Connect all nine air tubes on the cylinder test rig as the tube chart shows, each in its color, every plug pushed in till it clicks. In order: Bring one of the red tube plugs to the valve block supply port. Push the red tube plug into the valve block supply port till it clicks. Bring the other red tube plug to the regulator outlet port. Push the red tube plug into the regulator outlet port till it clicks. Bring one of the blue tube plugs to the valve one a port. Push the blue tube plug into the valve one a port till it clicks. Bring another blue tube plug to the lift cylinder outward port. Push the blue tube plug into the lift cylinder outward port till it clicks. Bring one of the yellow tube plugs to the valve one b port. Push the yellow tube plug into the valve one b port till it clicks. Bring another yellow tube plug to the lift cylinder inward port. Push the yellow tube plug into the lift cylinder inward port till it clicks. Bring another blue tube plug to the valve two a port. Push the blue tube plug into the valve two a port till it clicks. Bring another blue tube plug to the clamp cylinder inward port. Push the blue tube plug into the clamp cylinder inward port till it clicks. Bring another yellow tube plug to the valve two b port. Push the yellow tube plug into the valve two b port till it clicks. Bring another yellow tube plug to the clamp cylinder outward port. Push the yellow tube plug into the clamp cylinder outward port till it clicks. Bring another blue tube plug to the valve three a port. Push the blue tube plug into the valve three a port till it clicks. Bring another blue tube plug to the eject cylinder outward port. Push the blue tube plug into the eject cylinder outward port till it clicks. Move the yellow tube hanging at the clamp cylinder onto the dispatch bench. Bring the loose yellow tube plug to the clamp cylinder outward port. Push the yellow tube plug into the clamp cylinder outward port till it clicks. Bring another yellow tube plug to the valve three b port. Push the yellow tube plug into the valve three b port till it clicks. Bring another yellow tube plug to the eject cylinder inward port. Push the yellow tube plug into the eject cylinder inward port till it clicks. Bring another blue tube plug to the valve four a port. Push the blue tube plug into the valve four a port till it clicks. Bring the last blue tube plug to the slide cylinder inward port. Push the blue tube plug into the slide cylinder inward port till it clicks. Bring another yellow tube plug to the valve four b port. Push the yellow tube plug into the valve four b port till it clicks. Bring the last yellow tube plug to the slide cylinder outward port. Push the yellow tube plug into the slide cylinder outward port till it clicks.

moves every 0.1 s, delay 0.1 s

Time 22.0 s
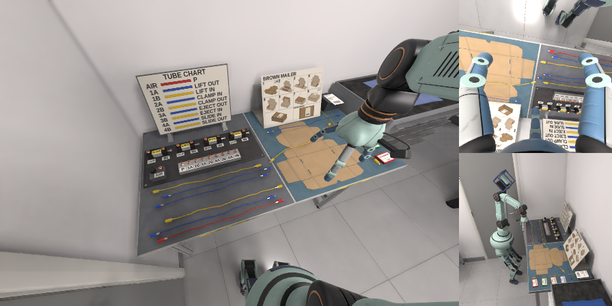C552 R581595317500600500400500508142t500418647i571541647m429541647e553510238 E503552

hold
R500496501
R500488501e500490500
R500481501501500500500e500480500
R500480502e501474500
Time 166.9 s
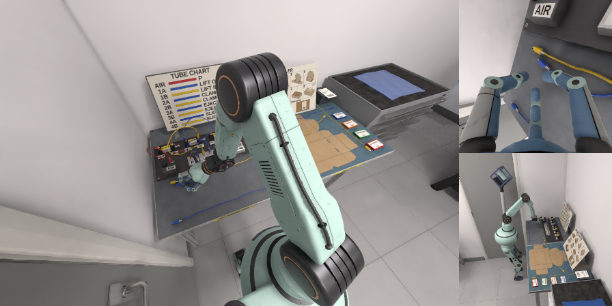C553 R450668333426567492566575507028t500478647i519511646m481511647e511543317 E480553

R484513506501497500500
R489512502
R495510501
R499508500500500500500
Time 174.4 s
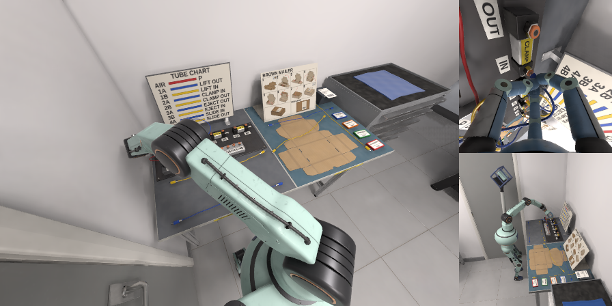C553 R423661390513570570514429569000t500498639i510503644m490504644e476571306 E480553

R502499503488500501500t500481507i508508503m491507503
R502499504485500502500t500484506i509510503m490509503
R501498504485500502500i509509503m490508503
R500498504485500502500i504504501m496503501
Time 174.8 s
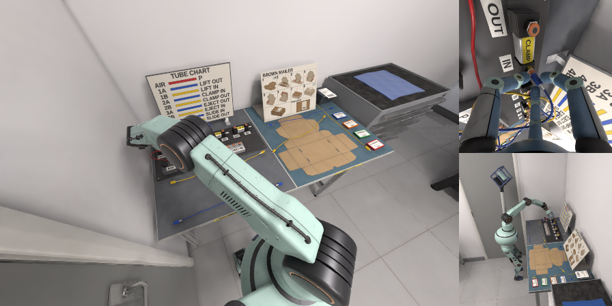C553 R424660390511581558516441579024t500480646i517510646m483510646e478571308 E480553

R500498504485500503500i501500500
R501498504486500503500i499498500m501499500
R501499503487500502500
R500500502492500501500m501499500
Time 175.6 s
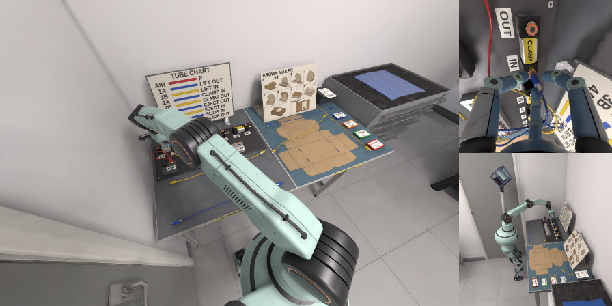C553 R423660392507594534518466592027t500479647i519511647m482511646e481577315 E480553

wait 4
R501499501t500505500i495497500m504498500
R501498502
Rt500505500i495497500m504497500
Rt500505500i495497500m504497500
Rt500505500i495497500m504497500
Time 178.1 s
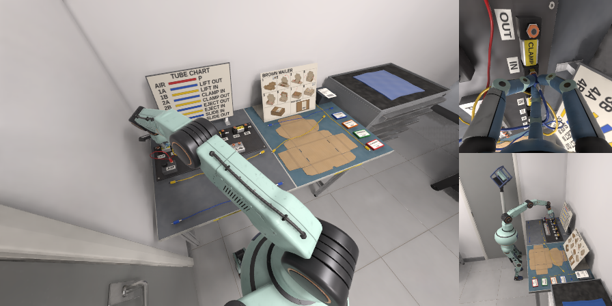C553 R423662392507594534518465592005t500491644i509507646m491506645e481578316 E480553

R501498502
hold
hold
R501499501500500500500t500527481i465479467m533481469
R501500501t500513491i480487484m519489485
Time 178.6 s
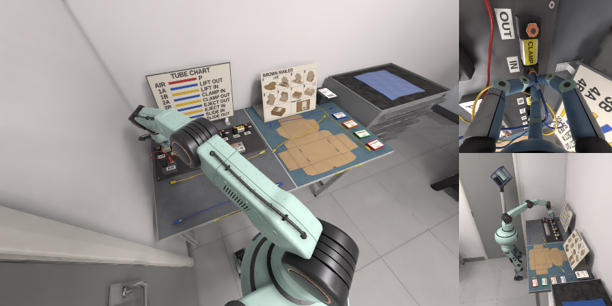C553 R423661392507594533518466592005t500490645i509506646m491506645e481578315 E480553

Rt500495499i501499497m499501498
Rt500489501i509505500m491505501
R500499500t500489502i510506501m490507502
R500496500t500491502m490506502
R500492500t500498501i503502501m493505502
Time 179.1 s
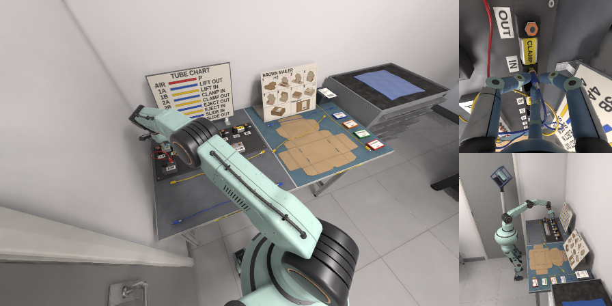C553 R423661392507594534518466592022t500480646i516509646m485509645e481578315 E480553

R500489500m495503501
R500480500
R501470500i499499500
R506458499m501499500
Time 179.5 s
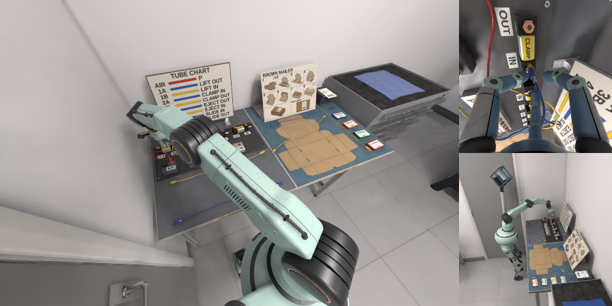C553 R423656392507594534518466592031t500478647i519511647m478513647e482576315 E480553

R513451499499498500500m503498500
R525455498495491500500m504498500
R537464497491483500500
R544476496489477500500
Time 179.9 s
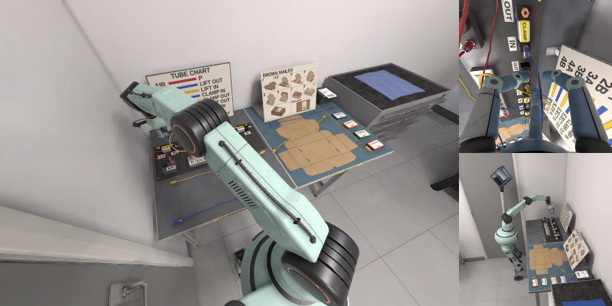C553 R429637391505595532512468594029t500478647i519511647m480512647e488561313 E480553

R546484497487473499500
R546491497486472497500
R547495498485471496500
R546498498486471495500
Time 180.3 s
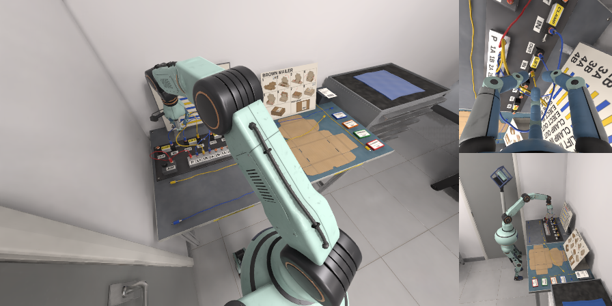C553 R448629389497599515476485596027t500478647i519510647m482511647e503546314 E480553

R547501498487471493500
R547503497488471491500
R546504497489471490500
R545506497490471489500
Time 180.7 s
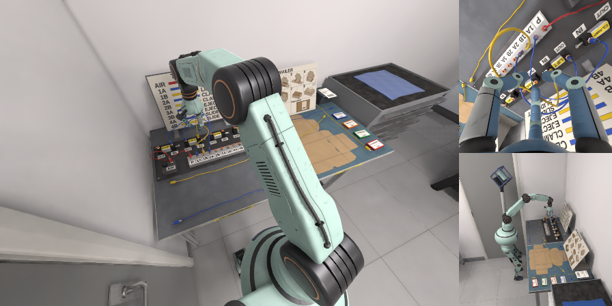C553 R469629386504600496437506578027t500478647i519510647m482511647e510545318 E480553

R545508497491471488500
R545509497492471487500
R544510497494471486500
R543512497496471486500
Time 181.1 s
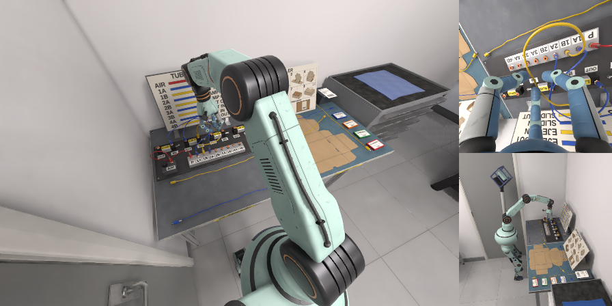C553 R489631384523597488413526543027t500478647i519510647m482511647e514544319 E480553

R544514496497470486500
R545516496499470485500
R544518496500471485500
R543521495502471485500
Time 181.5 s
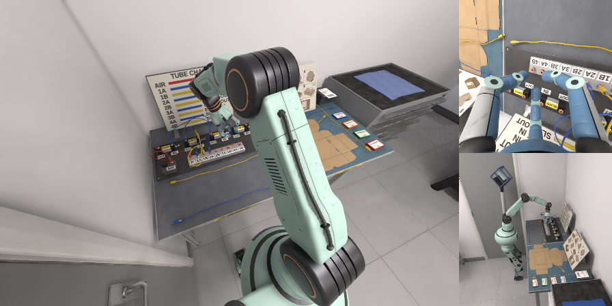C553 R508637383545589499411545502027t500478647i518510647m481511647e516540316 E480553

R543525495504471486500
R544530495505470486500
R540533496506472487500
R533538496507474489500
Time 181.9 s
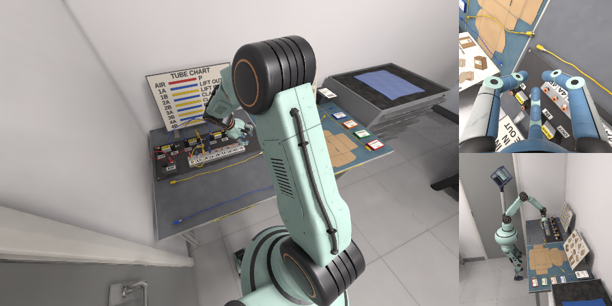C553 R528647381558578525429563469027t500478647i518510647m481511647e519535313 E480553

R526540497506477492500
R515533499503486496500
R506525500502494498500
R503515500
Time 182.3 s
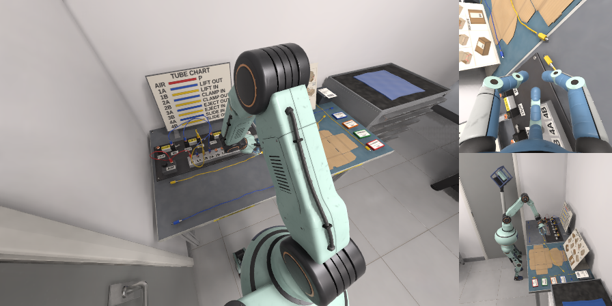C553 R539661381555568548449573455027t500478647i518510647m482511647e519540318 E480553

R501506500
hold
R500501500
hold
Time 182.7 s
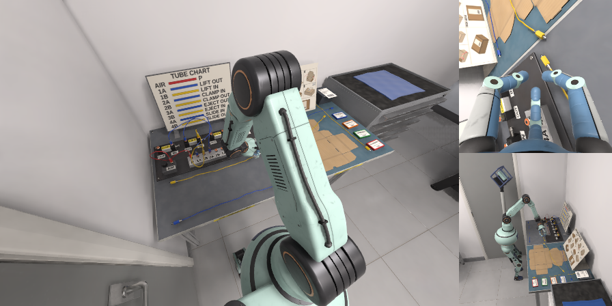C553 R540665381555567550451574455027t500478647i518510647m482511647e519543321 E480553

hold
hold
R508504500500503500500
R516509501500505500500
R520512503500508500500
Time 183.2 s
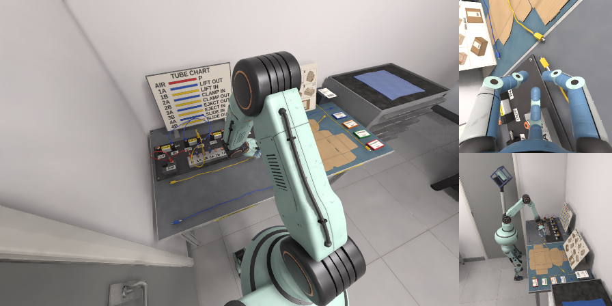C553 R543666381557567548449574457027t500478647i518510647m482511647e519543322 E480553

R520513504500509501500
R516513504500507500500
R511511503500504500500
R505509501500502500500
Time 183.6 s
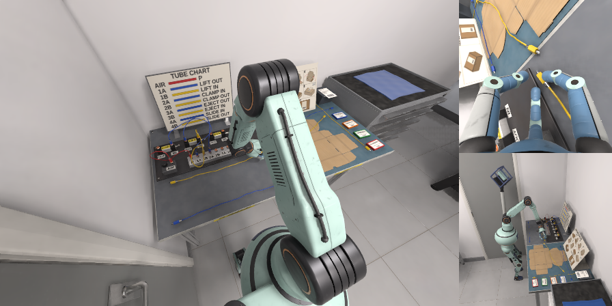C553 R550672382561567542445574462027t500478647i518510647m482511647e522548326 E480553

R502507500
R502505496
R504502493
R504502494
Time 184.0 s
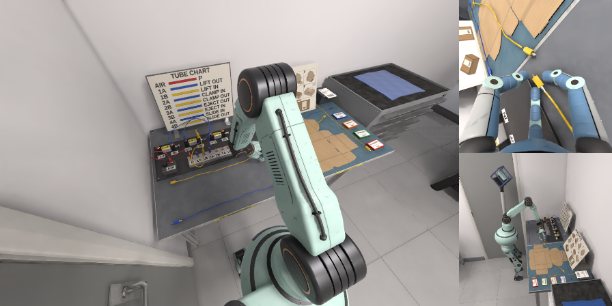C553 R552675381562567541444574463027t500478647i518510647m481510647e522551328 E480553

R503504496
R502505498
R502505499m501502499
hold
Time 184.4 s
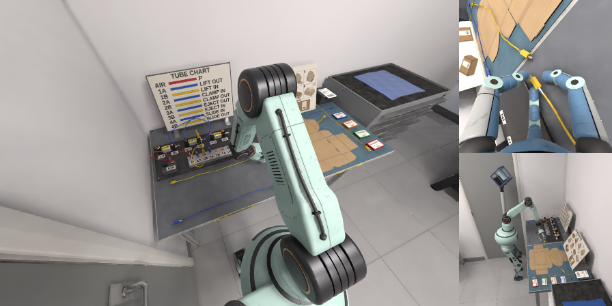C553 R552676380562567541444574463027t500478647i518510647m480508647e522551329 E480553

Ri500502500m502504500
R501502500i502503501m501504501
Rm502504501
Rt500506500i496500501m505501501
Ri498500501
R500502500t500510496i489495495m512496495
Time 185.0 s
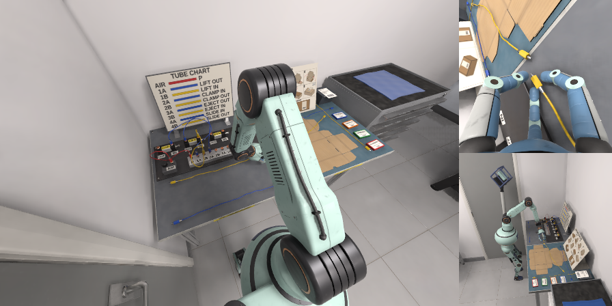C553 R552676380562567541444574463024t500480647i517508646m481508646e522552329 E480553

Rt500521489i474487484m526487484
R499501501t500529480i465481470m535481470
R499500502i467484470m532484471
hold
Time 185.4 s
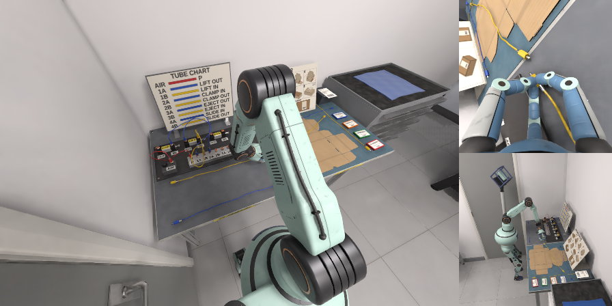C553 R552677379562567541444574463001t500495641i510502643m490502643e522552329 E480553

Rt500518486
Rt500518487
R499498500
R499495500
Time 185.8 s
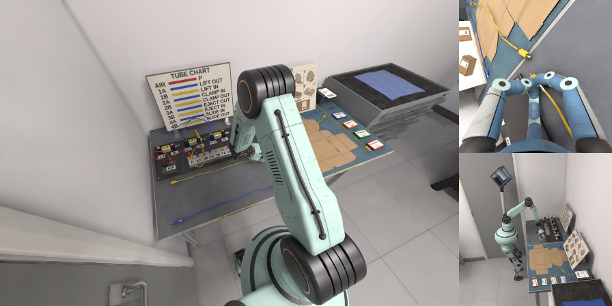C553 R552677380562567541444574463000t500496640i510502643m490502643e522552329 E480553

R500489500
R500484500
R500484500
R500486501
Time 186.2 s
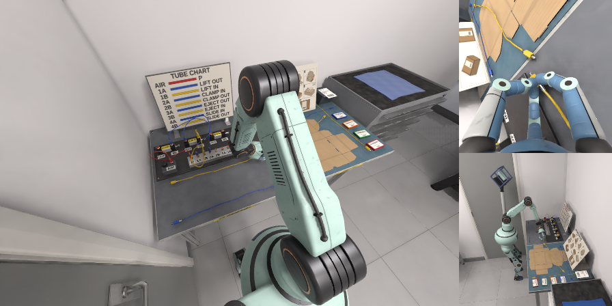C553 R552672380562567541444574463000t500496640i510502643m490502643e522549327 E480553

R500491501
hold
hold
hold
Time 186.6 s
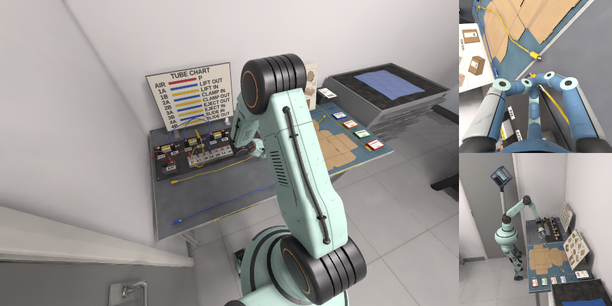C553 R552668380562567541444574463000t500496640i510502643m490502643e523545325 E480553

R500508500
R500515500
R500516500
R500514500
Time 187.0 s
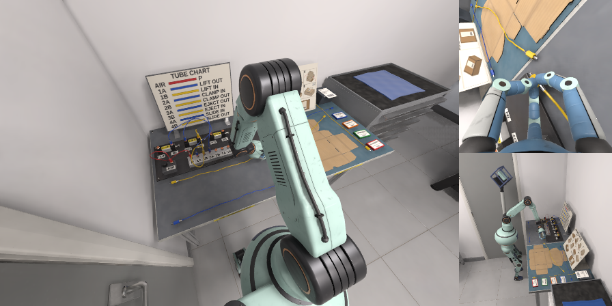C553 R552672380562567541444574463000t500496640i510502643m490502643e523548327 E480553

R500511499
R500508499
R500503500
hold
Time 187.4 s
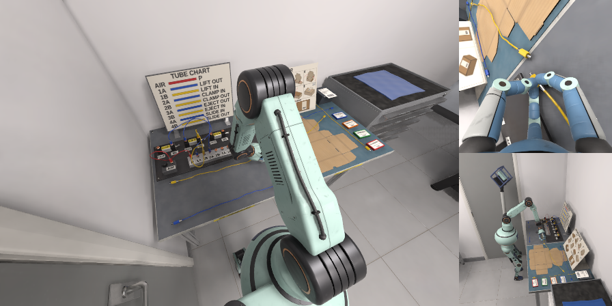C553 R552677380562567541444574463000t500496640i510502643m490502643e522552329 E480553

hold
Ri468485471m532485472
Rt500510493i475489481m525489482
Rt500495502i493499496m507499496
Rt500484506i507507503m493507503
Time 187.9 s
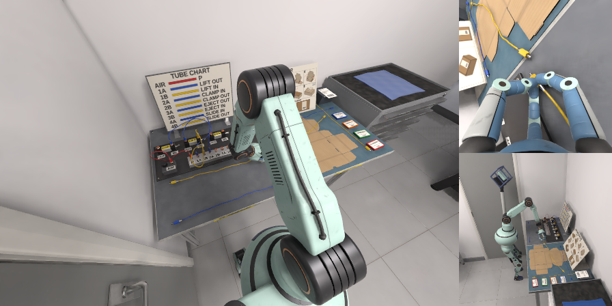C553 R552676380562567541444574463000t500496640i510502643m490502643e522552329 E480553

Rt500484506i509509504m491509504
Ri510510504m490510504
Rm494506502
Ri506506502
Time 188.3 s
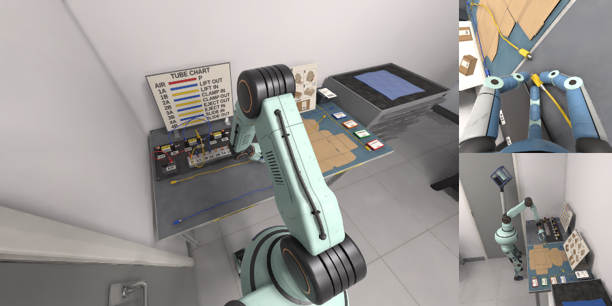C553 R552676380562567541444574463022t500480646i516508646m484508645e522552329 E480553

Ri506506502m495506502
Ri506506502
R500501500i506507502m494506502
Ri506507502m494506502
Ri506507503m494506503
R499501500m494506503
Ri506507503m493506503
Rm493506503
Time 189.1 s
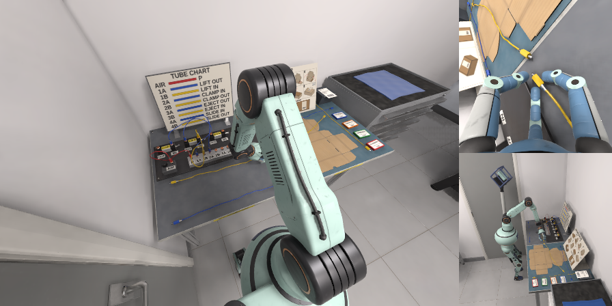C553 R552676380562567541444574463026t500479646i519510646m482510646e522552329 E480553

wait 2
R500503500t500510500i492497501m507496501
R500504500t500508497i491495496m509495496
Rt500519490i475487485m525486484
R500502501t500528481i464481470m536480469
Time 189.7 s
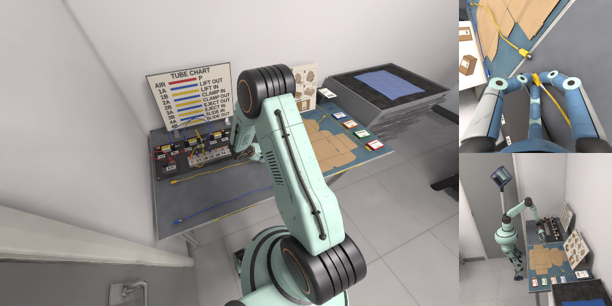C553 R552676380562567541444574463011t500488645i513506645m488506645e522552329 E480553

Rt500525483i466482470m534482470
Rt500520486
Rm534484469
hold
R500498500
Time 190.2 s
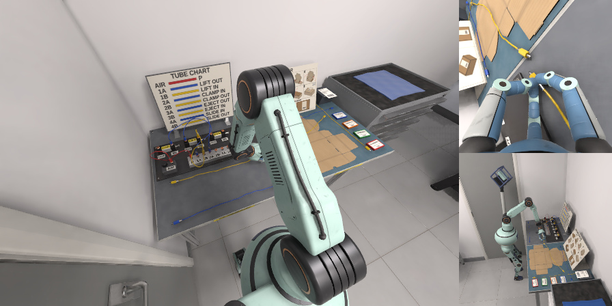C553 R552677380562567541444574463000t500497640i510502644m490502644e522552329 E480553

R500495500
R500489500
R500485500
R501484500
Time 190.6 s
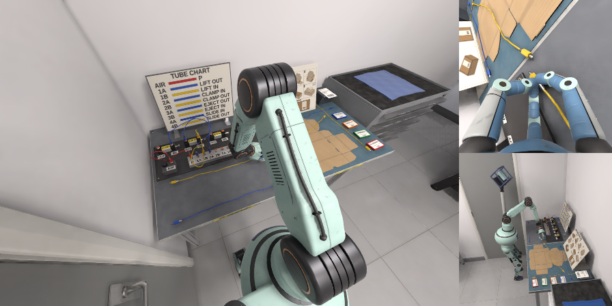C553 R552674380562567541444574463000t500497640i510502644m490502644e522550328 E480553

R500485500
R500491500
R500497500
hold
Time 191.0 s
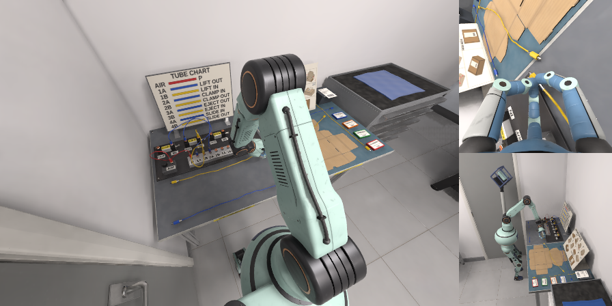C553 R552668380562567541444574463000t500497640i510502644m490502644e523546325 E480553

hold
R500498500
R499486500499501502500
R498472501497502504500
R494459501493504509500
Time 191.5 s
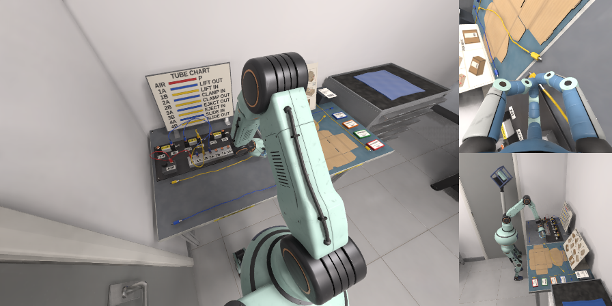C553 R552666380561568540443573463000t500497640i510502644m490502644e524543323 E480553

R488451502489506515500
R478449504487508521500
R469451505486509526500
R463461504486509527500
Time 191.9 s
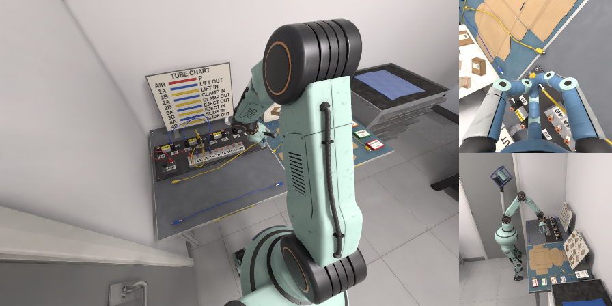C553 R546647380548584526426554460000t500497640i510502644m490502644e531529310 E480553

R459469504486510528500
R457479503487509529500
R455485503488509530500
R455493502489509530500
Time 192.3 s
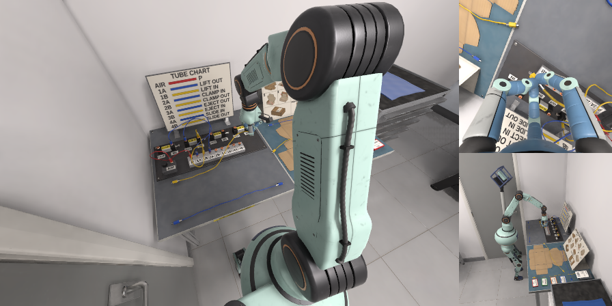C553 R528633381512599504407513465000t500497640i510502644m490502644e536525307 E480553

R456500501490509530500
R456508501491510531500
R457516500492510531500
R459525499494510531500t500518487
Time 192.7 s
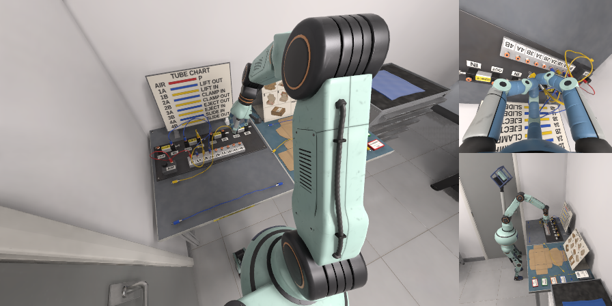C553 R508632382469595493407468479000t500497640i510502644m490502644e538529313 E480553

R463532499495510530500
R473537500497507523500
R482540500498505515500
R490534499499503508500
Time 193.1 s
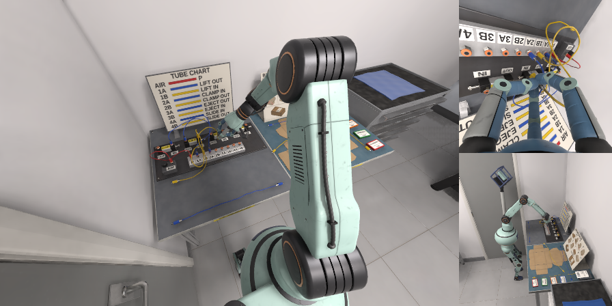C553 R491644382434575493426434493000t500497640i510502644m490502644e539539323 E480553

R495525499
R499514499i467484469
R500506499
hold
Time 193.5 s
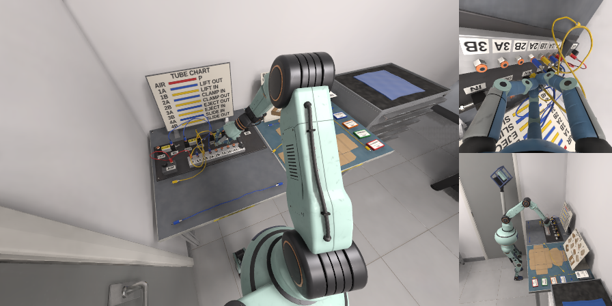C553 R488654382429570495430429495000t500497640i510502644m490502644e538546329 E480553

hold
R500501500
hold
hold
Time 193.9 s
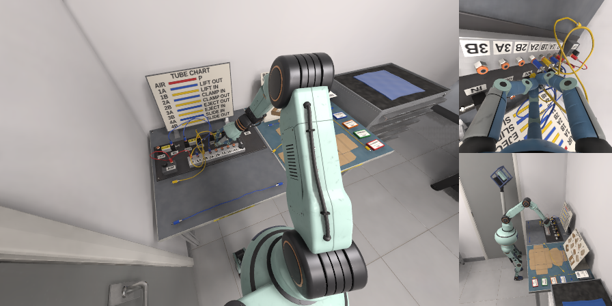C553 R488655382429570495430429495000t500497640i510502644m490502644e538546329 E480553

hold
R500507499
R500513499501500500500
R499514500
R500510500
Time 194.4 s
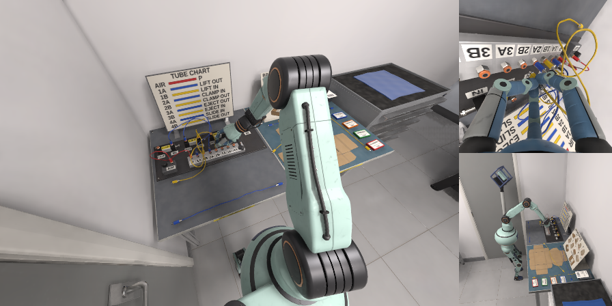C553 R488658382429570495430429495000t500497640i510502644m490502644e538548330 E480553

R500508500
R500507500
R500507500
R500507499
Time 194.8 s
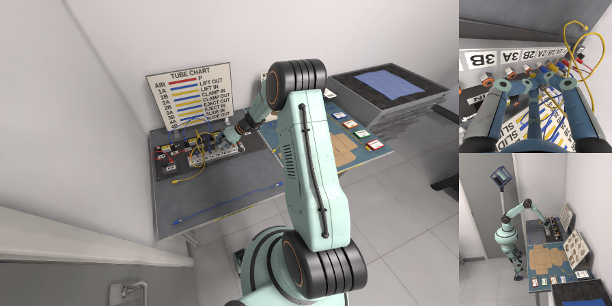C553 R488662382429570495430429495000t500497640i510502644m490502644e538550332 E480553

hold
R500504500
hold
hold
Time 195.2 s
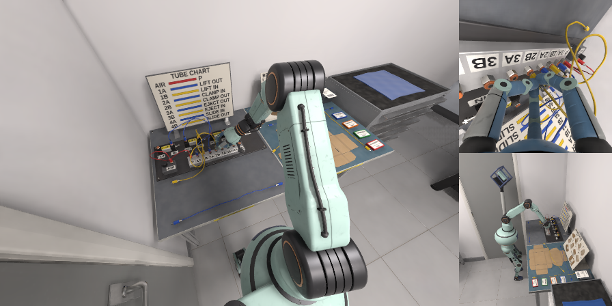C553 R488663382428570495431428494000t500498640i510503644m490502644e538551333 E480553

hold
R499502499t500516488i467484470m533484469
R499500499500500499500t500508494i476489481m524489481
R498499499500500493500t500492503i494500496m506500496
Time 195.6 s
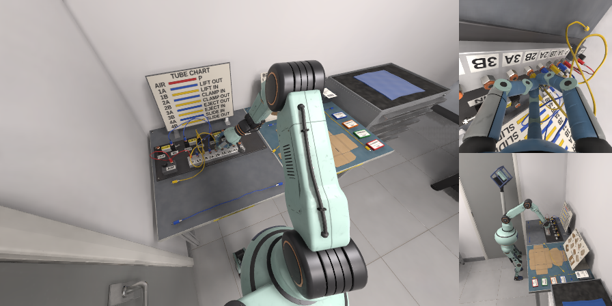C553 R488663382429570495430428494000t500498640i510503644m490502644e538551332 E480553

R497499499501500487500t500482507i507508502m492508502
R496498500501500484500t500483506i509509503m491510503
R496498500501500483500i510509504m490510504
R496497500502500483500t500496501i505504502m494505502
